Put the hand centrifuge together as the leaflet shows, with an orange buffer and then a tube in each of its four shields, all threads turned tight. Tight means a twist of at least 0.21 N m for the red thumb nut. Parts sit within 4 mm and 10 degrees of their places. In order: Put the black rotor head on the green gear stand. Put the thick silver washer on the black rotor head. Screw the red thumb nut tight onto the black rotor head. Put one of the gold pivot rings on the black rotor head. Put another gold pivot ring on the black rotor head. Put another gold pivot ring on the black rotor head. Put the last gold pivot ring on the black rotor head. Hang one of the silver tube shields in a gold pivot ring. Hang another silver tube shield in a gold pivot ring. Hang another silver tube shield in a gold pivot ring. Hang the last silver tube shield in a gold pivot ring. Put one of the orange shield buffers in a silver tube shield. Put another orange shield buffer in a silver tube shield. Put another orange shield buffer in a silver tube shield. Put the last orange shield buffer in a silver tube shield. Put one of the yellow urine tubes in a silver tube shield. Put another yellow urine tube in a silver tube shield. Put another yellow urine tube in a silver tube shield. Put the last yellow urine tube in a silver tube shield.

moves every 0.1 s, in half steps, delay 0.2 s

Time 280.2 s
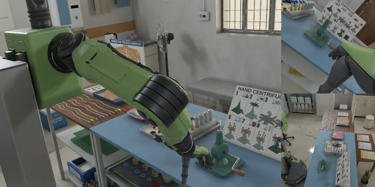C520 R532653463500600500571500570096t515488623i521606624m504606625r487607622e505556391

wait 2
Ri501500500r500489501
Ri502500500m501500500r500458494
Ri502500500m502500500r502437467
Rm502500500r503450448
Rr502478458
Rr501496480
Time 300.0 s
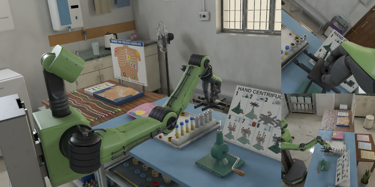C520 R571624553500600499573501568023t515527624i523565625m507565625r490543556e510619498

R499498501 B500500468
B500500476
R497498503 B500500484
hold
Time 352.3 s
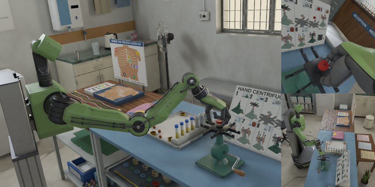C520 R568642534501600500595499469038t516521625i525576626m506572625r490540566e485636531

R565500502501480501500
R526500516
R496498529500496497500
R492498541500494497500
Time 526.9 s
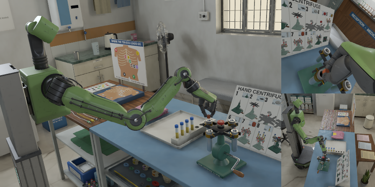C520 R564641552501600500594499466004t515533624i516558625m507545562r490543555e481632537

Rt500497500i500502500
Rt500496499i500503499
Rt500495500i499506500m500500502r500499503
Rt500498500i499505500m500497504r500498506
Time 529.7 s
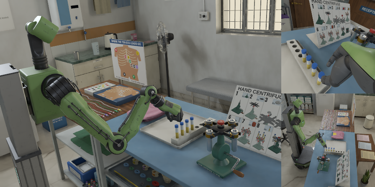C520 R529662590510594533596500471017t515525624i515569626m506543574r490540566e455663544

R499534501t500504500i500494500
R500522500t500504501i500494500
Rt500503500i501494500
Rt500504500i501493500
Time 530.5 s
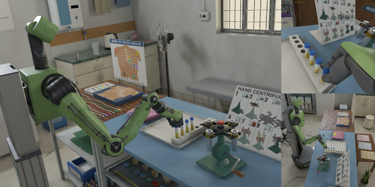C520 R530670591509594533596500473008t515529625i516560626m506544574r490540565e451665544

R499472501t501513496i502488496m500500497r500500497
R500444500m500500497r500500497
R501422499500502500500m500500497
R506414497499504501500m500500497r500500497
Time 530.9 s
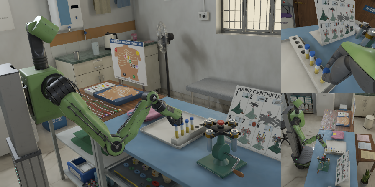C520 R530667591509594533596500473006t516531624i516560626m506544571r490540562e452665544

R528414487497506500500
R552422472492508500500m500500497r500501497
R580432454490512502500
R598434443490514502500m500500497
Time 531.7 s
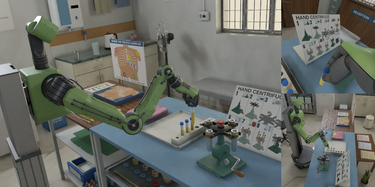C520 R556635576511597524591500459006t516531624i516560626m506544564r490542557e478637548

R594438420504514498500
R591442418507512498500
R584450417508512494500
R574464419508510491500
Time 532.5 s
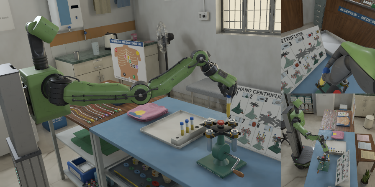C520 R587618547517594529584501446007t516531624i516560626m506545563r490542556e490602541

hold
hold
R500506500
R501512499500502500500
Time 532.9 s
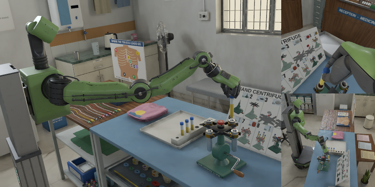C520 R588618546518594529584500446007t516531624i516560626m506545563r490542556e490601540

R500530500500506500500
R500548500500508500500
R500562503500508500500
R501564501500508500500
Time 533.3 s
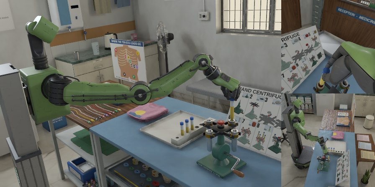C520 R588622546519594529583501444007t516531624i516560626m506545563r490542556e490603540

R499556501500506500500
R499544499500506500500t501509498i501490497r500501500
R499534501t500503499i500497499
R499530501500502500500t500499500i500501500r500499500
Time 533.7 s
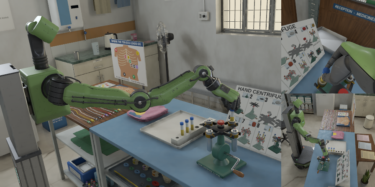C520 R589635546520594528580501440007t516531624i516560626m506545563r490542556e488613540

R500518500t500498500i500502500r500499500
R500508500t500497500i500503500
Rt500496500i500504500
Rt500496500i500506500m500499505r500499504
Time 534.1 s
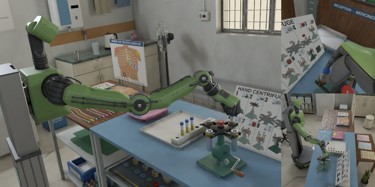C520 R589639546521594528579501439011t515528624i516562626m506545563r490542556e488615540

Rt500499500m500499504r500499505
Ri499502500m500499508r500499505
R500496500t500499500i499501500m500500505r500499506
R499478501t500499500m500501504
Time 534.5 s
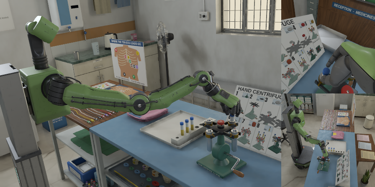C520 R589639546521594528579501439016t515526624i516568626m506544566r490541560e488615540

R497458506499496499500m500500502r500500504
R491450524493486496500m500500503
R483458549487476496500
R460490574480468501500m500500502
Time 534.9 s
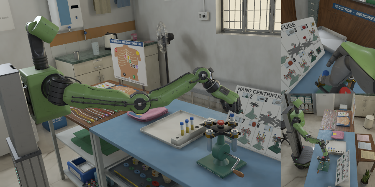C520 R588633548521594527582499442017t515525624i515569626m506543572r490540566e488613540

R439520588476464508500
R425544591475462513500
R421552587478462512500
R416558586481464512500
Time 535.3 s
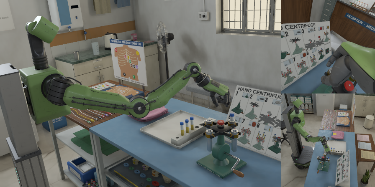C520 R577635564512598516593494464017t515525624i515569626m506543574r490540566e485624545

R413558583483464509500
R411556584485462508500
R409556582488462508500
R409554579490462505500
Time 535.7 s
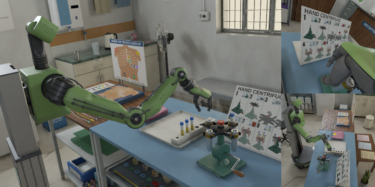C520 R559646580504600505599497490017t515525624i515569626m506543574r490540566e477639551

R413550572493464505500
R429540557497472503500
R451526539499482501500
R476514521499490501500
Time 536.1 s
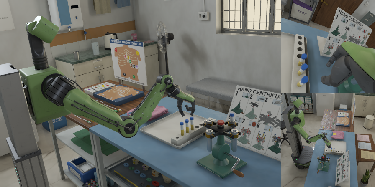C520 R541656593501600500599499514017t515525624i515569626m506543574r490540566e467651556

hold
hold
hold
R498518511500496500500
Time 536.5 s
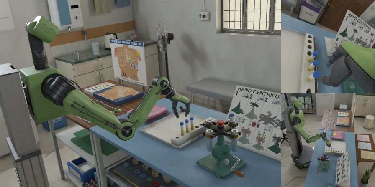C520 R538658595500600500598500519017t515525624i515569626m506543574r490540566e465652557

R495538520500494500500
R495546517500494500500
R498540509t500504500i500494499
R499536501i500493499
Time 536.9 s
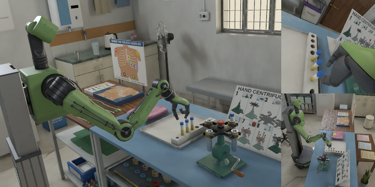C520 R538663598500600500598500521017t515525624i515569626m506543574r490540566e463654558

R500530500500500500500t500504500
R500518500t500504500i501496500
Rt500504500i501497500
Ri500496500
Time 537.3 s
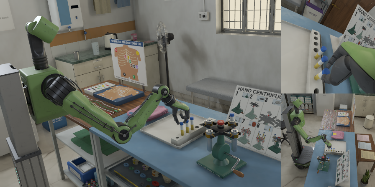C520 R538670598500600500597500522009t515529624i515562625m506543574r490540566e460657557

Rt500502499i500498499
Rt500506498i500494498m500500498r500500498
Rt500509497i501491497m500500497r500500497
R500496500m500500497
R500474500t501510497i502491497m500500497r500500497
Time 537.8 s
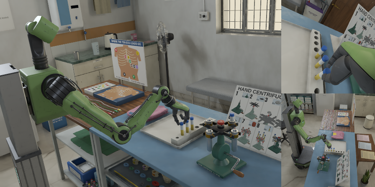C520 R538670598500600500597500522007t515531624i516561625m506544574r490540566e460657557

R500446500m500500497r500500497
R500422500i501490497m500500497
R501414496499502501500i501490497m500500497r500500497
R512414475496506502500m500500497
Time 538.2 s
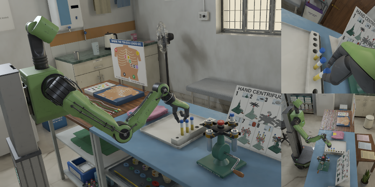C520 R538663598500600500598500522006t515532624i516561625m506544569r490540561e464654558

R522424449493512502500m500500497r500501497
R533430422489518503500
R541434402487522505500m500500497r500501498
R541436389487526505500
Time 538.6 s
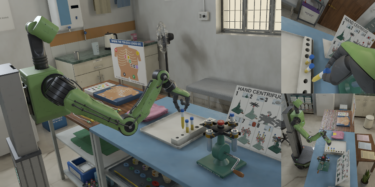C520 R540648593500600497598501518006t515532624i516560625m506544566r490541558e470647558

R538440386490528505500
R533440384493530505500t502510498m500501499r499501499
R531440382496532502500
R532442381501538496500
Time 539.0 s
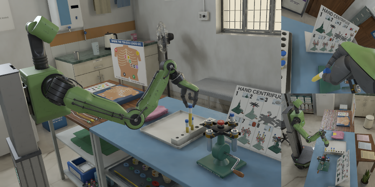C520 R549633569494599490600506498006t515532624i516560625m507544563r490542557e481632547

R534444379505542491500
R531452380509548490500
R526462385511548491500
R515478406510540492500
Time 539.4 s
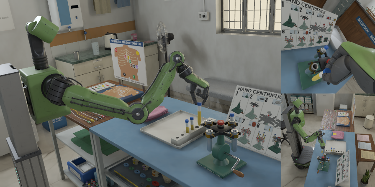C520 R556622545494600494596503471006t516532624i516560625m507545562r489543556e485621534

R508492434504528496500
R503500464500514497500
hold
hold
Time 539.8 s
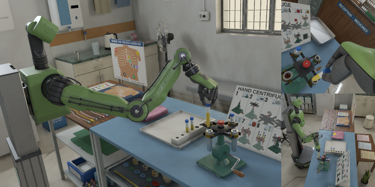C520 R559618528498600501585502447006t516532624i516560625m507545562r489543556e486617527

hold
hold
R499506501
R500512500499500501500
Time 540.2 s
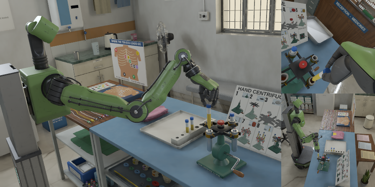C520 R559618528498600500585501447006t516532624i516560625m507545562r489543556e485618526

R500530500499504501500
R500546500499508501500
R500562500500512500500
R500564500500512500500
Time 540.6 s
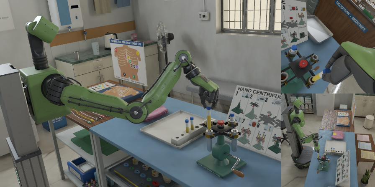C520 R559622527497600499584502445006t516532624i516560625m507545562r489543556e484621526

R499556501500510500500
R499544501500506500500t501508498i501493498
R499536501500506500500t500503499i500498499
R500530500t500499500i500501500
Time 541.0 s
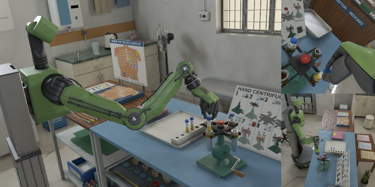C520 R559633527497600499580502440006t516532624i516560625m507545562r489543556e482626525

R500518500t500498500i500502500
Rt500497500i500503500
Rt500496500i500503500
Ri500503500m500500502r500499502
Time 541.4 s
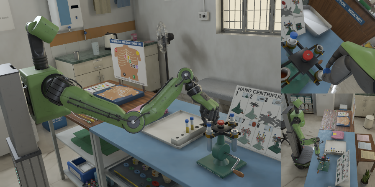C520 R559639527497600499578502437009t515530624i516563625m507545562r489543556e481629524

Ri500503500m500499506r500499505
Rm500498507r501499505
R500496500t500498500i500502500m500498505r501499506
R500480500500498500500m500499504r500499505
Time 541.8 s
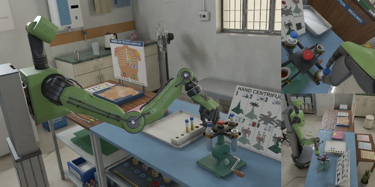C520 R559639527497600499578502437014t515526624i516567625m507544566r489542559e481629524

R500462506501494499500m500499503r500499504
R502462531501486496500m500500502
R502474564503478494500m500501502r500500501
R499498596504472496500
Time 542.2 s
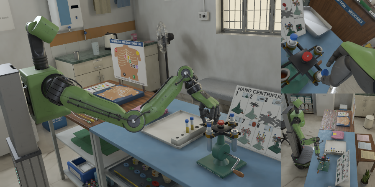C520 R559636528497600500579502439016t515525624i516568625m507542571r490540565e482627525

R499516618507470495500
R493532626507470495500m499501501
R486538625508470494500
R480546623508472497500
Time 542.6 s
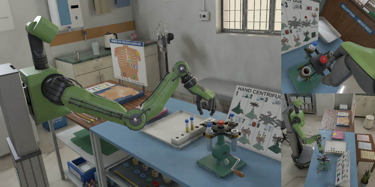C520 R559635548501600503590500456016t515525624i516568625m507543573r490540566e481632536

R476550619510474498500i499500500m500500501
R472554617508474500500
R467556616508474500500
R463556612510474498500
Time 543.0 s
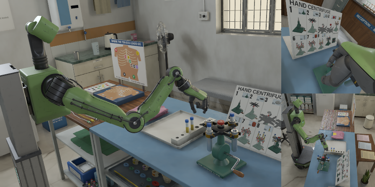C520 R555644573502600509597500475017t515525624i515569625m506543574r490540566e476641548

R463552604510476498500
R469540582508480500500
R479526559506486500500
R489514530
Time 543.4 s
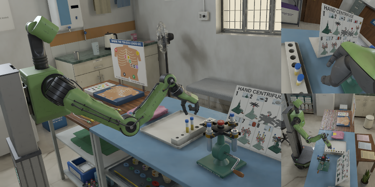C520 R548654592501599514600500491017t515525624i515569625m506543574r490540566e470647555

hold
hold
hold
R498516517500494500500
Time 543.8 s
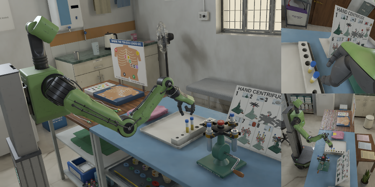C520 R545658600500599517600500497017t515525624i515569625m506543574r490540566e467649559

R500534530500490500500
R500544527500492500500
R501542511501496499500t500504500i500497500
R499538501t500505500i500496500
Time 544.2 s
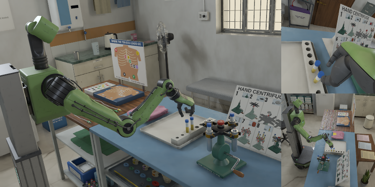C520 R545662604499599517600500501017t515525624i515569625m506543574r490540566e466650560

R500532500i500496500
R499518501t500504500i500495500
R499508501t499504500i500495500
Ri500495500
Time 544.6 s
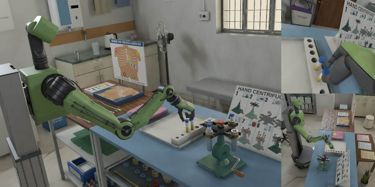C520 R545670604500598518600500502009t515530624i515565625m506543574r490540566e464653560

Rt500501500i500499500
Rt501505498i501495498m500500499r500500499
Rt502509497i502491497m500500497r500500497
R500496500t502511497i502489497
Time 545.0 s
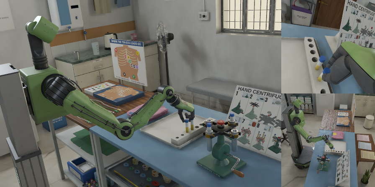C520 R545670604500598518600500502007t515531624i515562626m506544574r490540566e463653560

R500472500t501510497i501490497m500500497r500500497
R500442500t501511497i501490497m500500497r500500497
R501420499m500500497
R505412494499502501500m500500497r500501497
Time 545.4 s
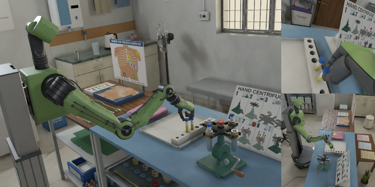C520 R545665604500598518600500502006t515532624i516561625m506544571r490540562e465651560

R521412473496506502500
R540416450494510500500m500500497r500501497
R556422426492514500500
R565426410492518500500m500500497r500501498
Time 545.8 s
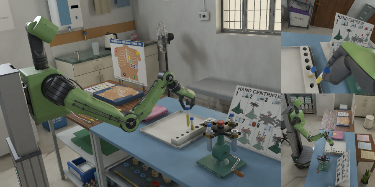C520 R549647599500599515600500498006t515532624i516561625m506544567r490541558e473642561

R566430401493520502500
R566432395494520500500m500501497r500501499
R563432392497520497500
R558434388500520497500
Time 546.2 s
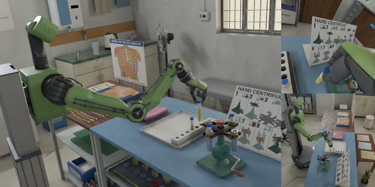C520 R563632580501599510599501485006t515532624i516561625m506544564r490543556e483627554

R554436387501520496500
R551440384504520496500
R549452380505522494500
R546466375507522493500
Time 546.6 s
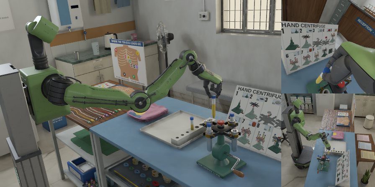C520 R575619557504599511596499471006t515532624i516561625m506545563r490543556e489611545

R538488369506522497500
R525506374506522500500
R513514399504518501500
R507514430504512501500
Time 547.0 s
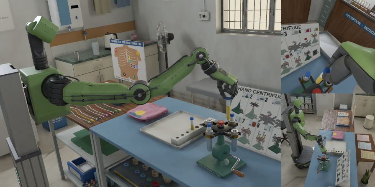C520 R583616531507599515590500457006t515532624i516561625m506545563r490543556e490599534

R501508466501506501500
hold
hold
hold
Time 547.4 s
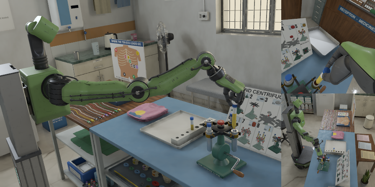C520 R584618522507598516588501452006t515532624i516561625m506545563r490543556e490596530

R499506499499504499500
R499512499498508496500
R499530499498512496500
R499548501499512499500
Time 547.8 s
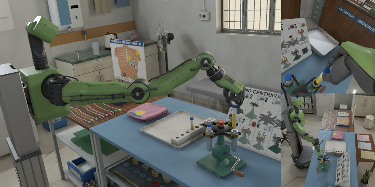C520 R584619522509598515586500449006t515532624i516561625m506545563r490543556e489599530

R499562501500512500500
R500564503500512500500
R500556500500510500500
R500544500500508500500t502508498i501492498
